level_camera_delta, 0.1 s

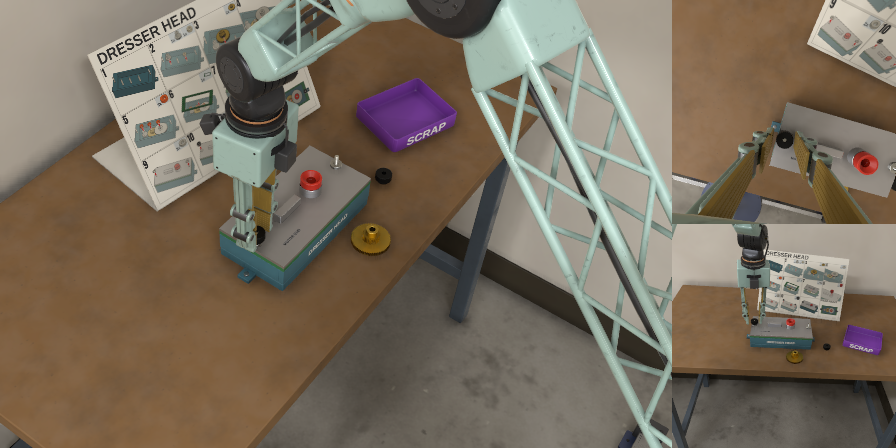R -53 1142 1010, -1 100 0, 45 0 89, 40. Camera 1249, 5 74 67, 100 -7 0

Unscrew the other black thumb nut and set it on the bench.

R500500500500500500478
